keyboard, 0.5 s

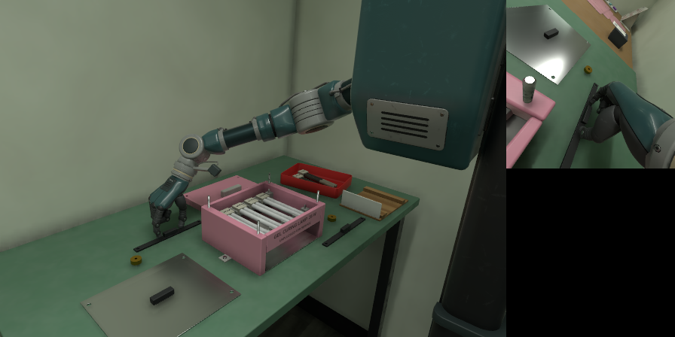R -207 501 832, 0 100 1, -68 1 -73, 35, tips 15 13 124, 15 81 125, 6 43 74, -10 41 66, -21 38 59. Camera 1322, 1 36 93, 100 -3 0

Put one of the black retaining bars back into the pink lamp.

> x9 thumb 0 6 0 index 0 -6 0
